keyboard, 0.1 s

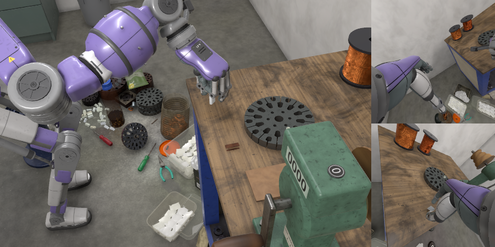R 16 562 642, 0 100 0, 81 0 -59, 17, tips 15 24 125, 15 69 125, 6 44 74, -10 40 66. L -128 347 916, 0 100 0, -98 0 -18, 96, tips 15 12 123, 21 -106 124, 4 -106 125, -13 -107 122. Camera 589, -6 71 70, 100 8 0

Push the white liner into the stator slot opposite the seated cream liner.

R> q3
